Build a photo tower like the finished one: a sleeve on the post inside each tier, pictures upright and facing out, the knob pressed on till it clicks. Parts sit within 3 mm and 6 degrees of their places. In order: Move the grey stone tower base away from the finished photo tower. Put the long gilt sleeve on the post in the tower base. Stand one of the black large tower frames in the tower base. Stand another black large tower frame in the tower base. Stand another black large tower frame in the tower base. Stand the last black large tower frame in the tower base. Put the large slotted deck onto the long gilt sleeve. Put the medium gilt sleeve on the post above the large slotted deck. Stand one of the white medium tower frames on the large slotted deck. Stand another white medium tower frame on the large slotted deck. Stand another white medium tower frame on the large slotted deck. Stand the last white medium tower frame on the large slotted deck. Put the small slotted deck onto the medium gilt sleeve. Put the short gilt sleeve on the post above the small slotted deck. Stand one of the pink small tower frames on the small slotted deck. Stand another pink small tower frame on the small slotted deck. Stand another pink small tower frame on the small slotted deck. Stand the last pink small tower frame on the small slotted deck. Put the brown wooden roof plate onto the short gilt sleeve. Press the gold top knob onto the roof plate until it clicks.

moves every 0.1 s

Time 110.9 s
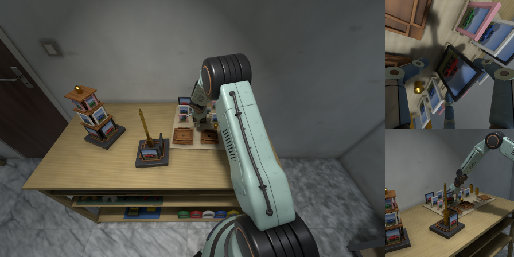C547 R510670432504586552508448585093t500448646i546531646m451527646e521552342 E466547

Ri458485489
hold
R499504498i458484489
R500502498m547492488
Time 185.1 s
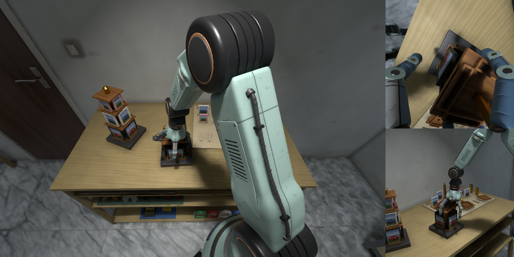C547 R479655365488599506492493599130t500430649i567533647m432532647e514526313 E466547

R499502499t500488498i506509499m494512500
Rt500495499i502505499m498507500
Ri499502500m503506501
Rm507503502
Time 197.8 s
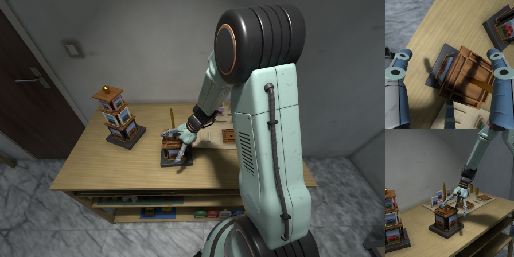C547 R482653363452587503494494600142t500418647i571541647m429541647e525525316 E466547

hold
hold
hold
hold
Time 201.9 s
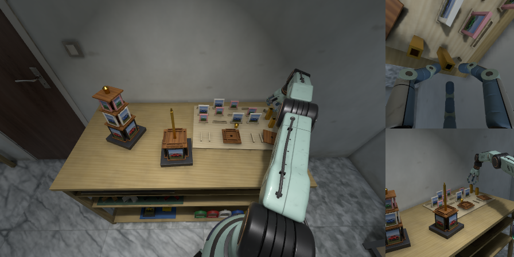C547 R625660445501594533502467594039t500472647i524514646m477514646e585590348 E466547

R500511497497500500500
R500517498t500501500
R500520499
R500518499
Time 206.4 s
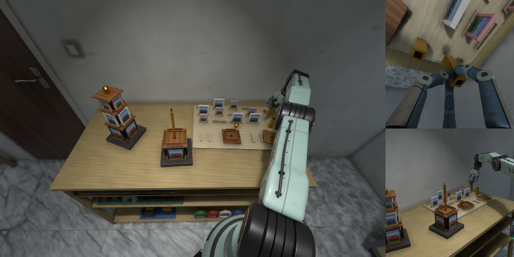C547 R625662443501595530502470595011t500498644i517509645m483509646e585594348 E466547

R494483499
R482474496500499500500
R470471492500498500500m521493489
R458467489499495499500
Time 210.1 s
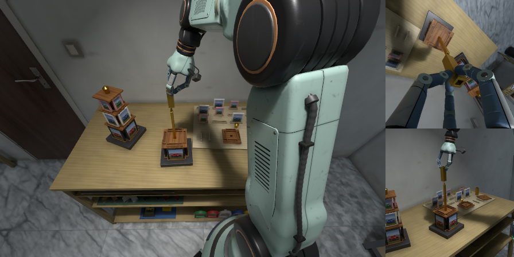C547 R483589380469595497405469493011t500498645i517509645m483509646e528515300 E466547

R499510494
R500511498
R500512499
R500512500500501500500
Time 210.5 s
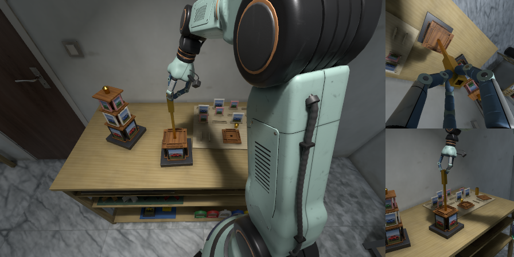C547 R483594379469595497405469493011t500498645i517509645m483509646e528515300 E466547

R500511500
R500506500
hold
Rm523494488
hold
R500501500
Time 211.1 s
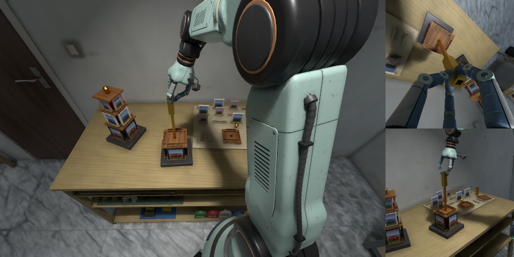C547 R483597379469595497405469494011t500498645i517509645m483509646e528515300 E466547

R500505500t500505497
R500511500500499499500
R500522500
R500532501500500501500
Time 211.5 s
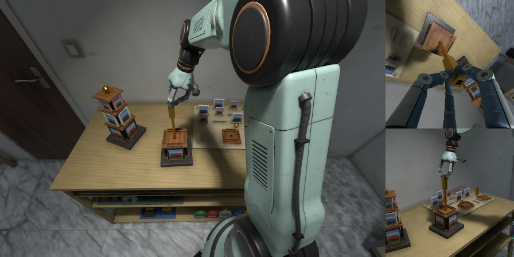C547 R483604379470595497405469493011t500498645i517509645m483509646e528516302 E466547

R501543501500500505500
R502548501500500508500
R502549500500500508500
R502545500500500506500t500505498i477494488
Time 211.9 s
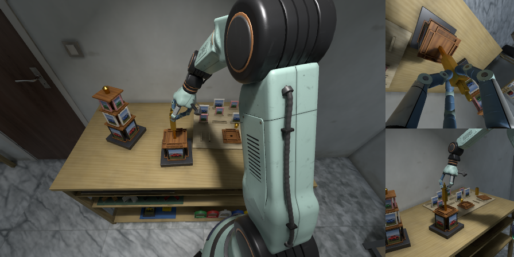C547 R483624379460592496409460493011t500498645i517510645m483509646e527520309 E466547

R501536500m523494487
R501528501
R501521500
R501517500
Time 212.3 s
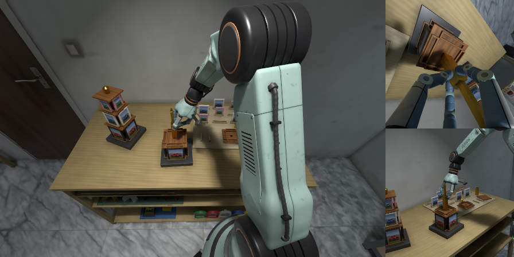C547 R483636379459591496409458493011t500499645i517510646m483510646e526524315 E466547

R501511501
R500508500t500504498
R500504500
Rt500503498
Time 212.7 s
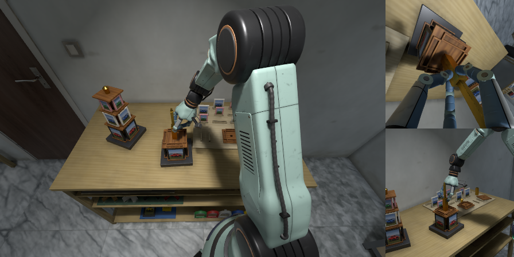C547 R483639379459591496409459493012t500498645i518510646m482510646e525525317 E466547

hold
Ri477494487
Rt500503499i483494491m517494491
Rt500501500i494498498m506498498
Rt500499500i501500500m499501500
Rt500497500i502502500m498502500
Rt500495500i504503500m496503500
Rt500476501i512507500m488507500
Ri512507500m488507500
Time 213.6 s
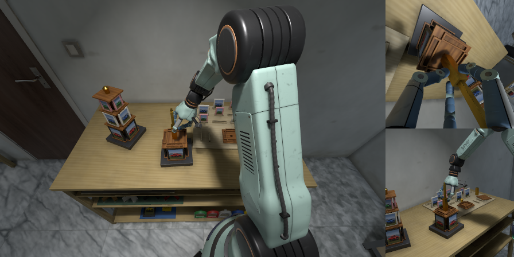C547 R483639379459591496409458493032t500485646i525515646m476515646e525525317 E466547

Rt500483501i506503500m494503500
Ri498499500m502499500
Rt500498500i494496500m506496500
Rt500499500
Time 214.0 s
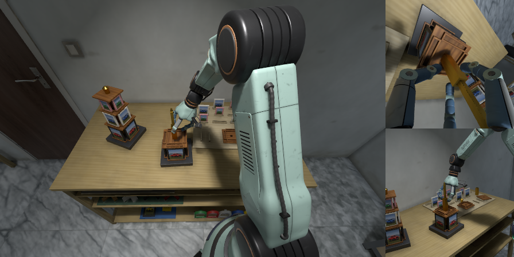C547 R483639379459591496409458493041t500474646i526515646m475515646e525525317 E466547

hold
hold
hold
R500492500
R502483501
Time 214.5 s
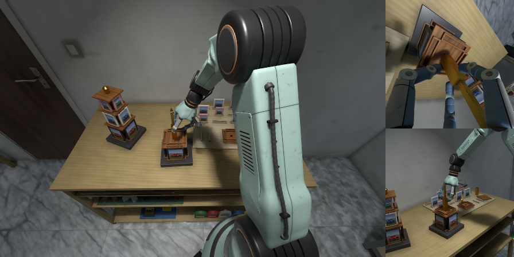C547 R483638379459591496409458493038t500473646i524513646m477513646e526525316 E466547

R509478504500501500500
R518480508499503499500
R533486518499506498500
R545495528499509497500
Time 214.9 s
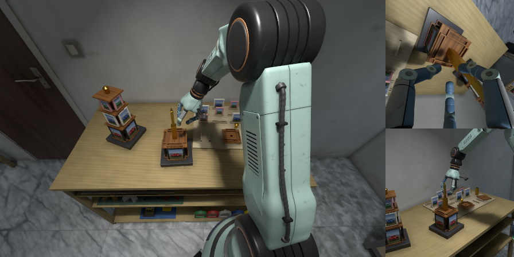C547 R492629383460592498408460498038t500473646i524513646m477513646e530523314 E466547

R548503538499514496500
R545509544499520495500m499500500
R538514549499526495500t500504499i495498499m505497499
R530516551500530494500t500502501i498499501m502499501
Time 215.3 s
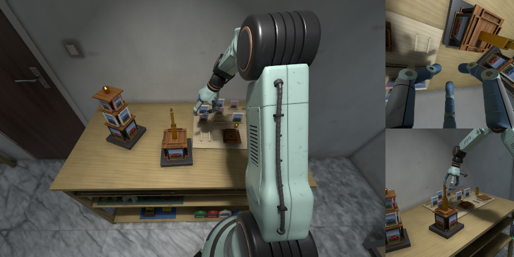C547 R511633402466594506410466525037t500474646i523513646m477513646e535529324 E466547

R523517549501532495500t500505499i494497498m507496498
R518517547503534496500t500499501i501500501m499501501
R515516546504535497500t500499500
R514516546505535499500i502501501m497502501
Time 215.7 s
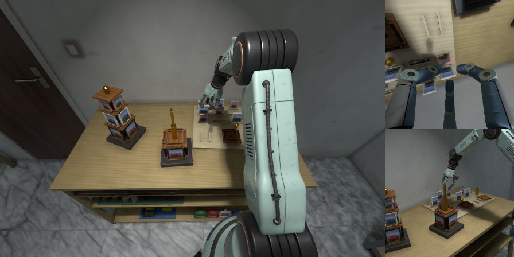C547 R520640423479595522430470565032t500476646i521512646m480512646e536538333 E466547

R514516546506534500500
R516516549507534502500
R519516552508532503500
R523516555508529503500
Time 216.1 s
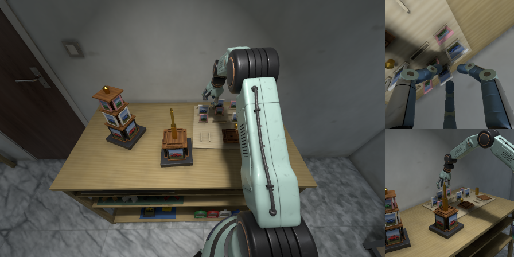C547 R528647445492593537470463588034t500475646i521512646m478513646e536551343 E466547

R527516556508524504500
R529516553507518503500
R528518546506513502500
R524521537505508502500
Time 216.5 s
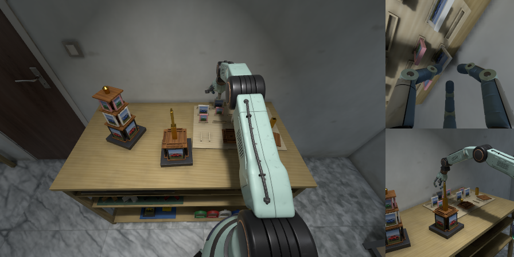C547 R541654467500589546498454589034t500475646i521512646m478513646e540575355 E466547

R516522523503505501500
R506521511
R502515505502501500500
R500507502
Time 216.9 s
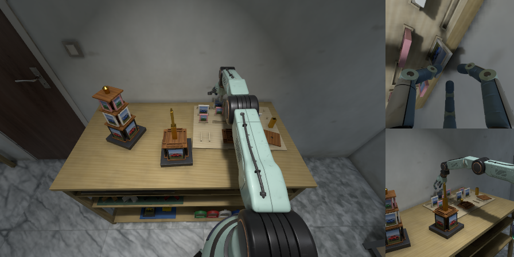C547 R546662474502588548502452588034t500475646i521512646m478513646e543593358 E466547

hold
hold
hold
R500504500
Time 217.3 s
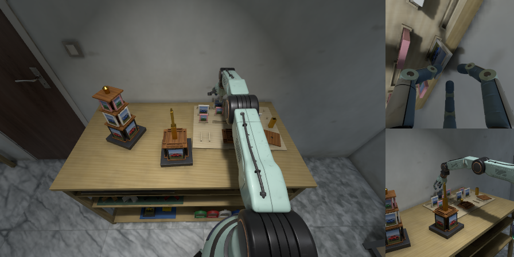C547 R546663474502587549503451587034t500475646i521512646m478513646e543592358 E466547

R501509500
R501513500
R500514500
R500512500
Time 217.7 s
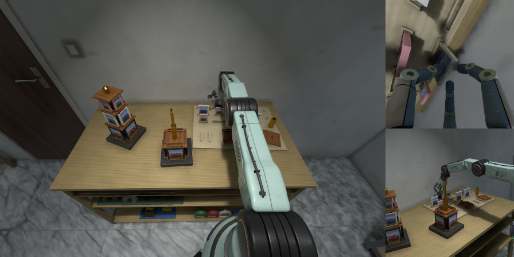C547 R546668474502587548502452587034t500475646i521512646m478513646e543596358 E466547

R500509500
R500505500
hold
hold
Rt500505500i496498500m504498500
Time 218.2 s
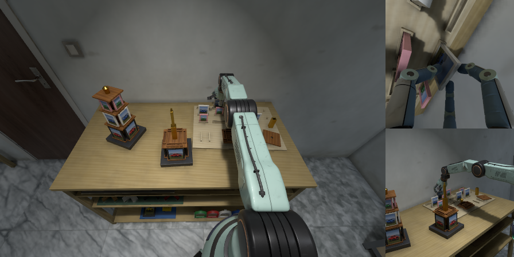C547 R546670474502587549502451587034t500475646i521512646m478513646e543597358 E466547

hold
Ri496498500m504498500
Rt500505500i496498500m504497500
Rt500505500i496498500m504497500
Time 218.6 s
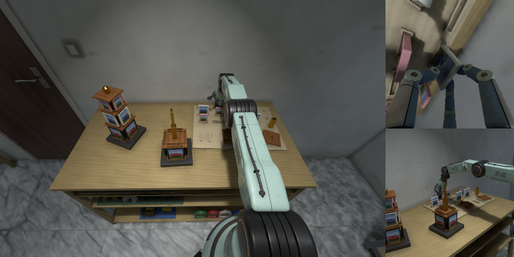C547 R546670474502587549502451587023t500481647i517510646m483510647e543597358 E466547

Rt500505500i496498500m504497500
Rt500499500i496497500m505497500
Ri496497500m505497500
Ri495497499m506496499
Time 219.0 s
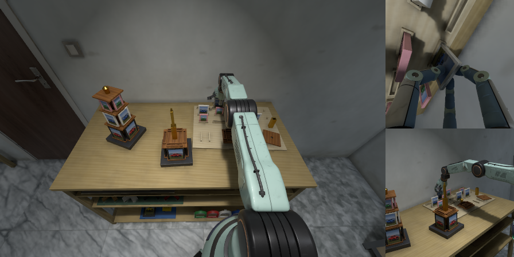C547 R546670474502587548502451587017t500481647i513508647m487508647e543597358 E466547

Ri495497499m506496499
Rt500501500i495497500m506496500
Ri496497500
Ri496497500m506496499
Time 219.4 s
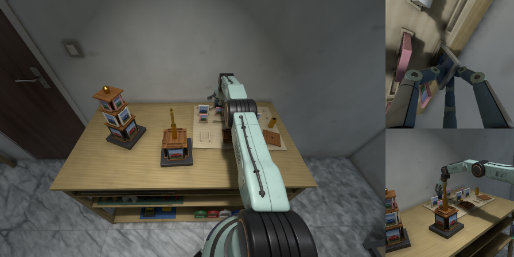C547 R546670474502587548502451587011t500480647i509506647m491506648e543597358 E466547

Ri495496499
Rt500505498i495496497m507495496
Rt500508497i492495495m509494494
hold
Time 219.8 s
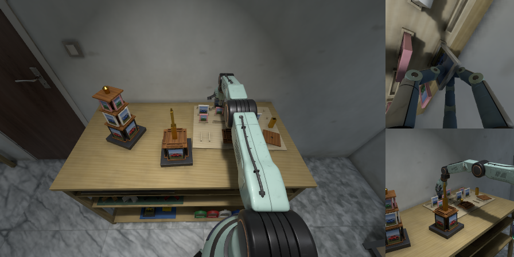C547 R546670474502588548502452588007t500481647i507505647m494504647e543597358 E466547

hold
R500500501500500500500i494496496
hold
hold
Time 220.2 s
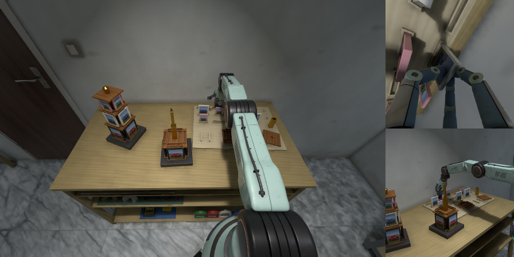C547 R546670474502588548502452588007t500481647i507505647m494504647e543598358 E466547

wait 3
R500500499499500500500
R500500497498500500500
R500500496498500500500
R500500495498500500500
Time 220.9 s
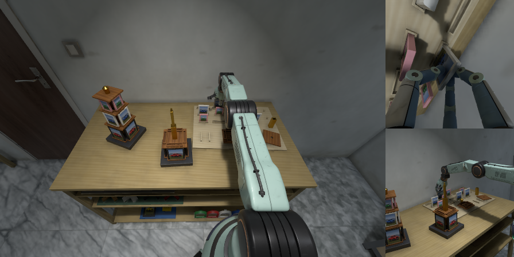C547 R546670473502589546502454589007t500481647i507504646m494504647e543598358 E466547

R499500495497500500500
R499499495497500500500t500507497i493496496
R500499496497500500500t500508497i492495495m509494495
R500498496t500509496i491495494m510494494
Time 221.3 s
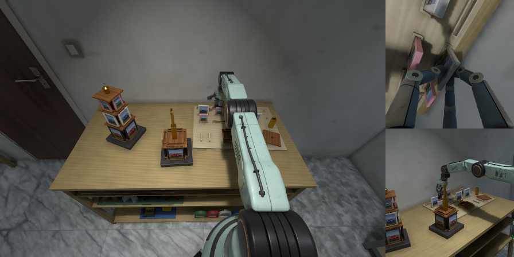C547 R546670470502591542502458591006t500482647i507504646m495503646e543598358 E466547

R500499495498500500500t500510496i490494494m511493493
R500497495498500500500t500511495i489494493m512493492
R500495497498500500500i488494493m513493492
R500493498t500512494i487493492m514492491
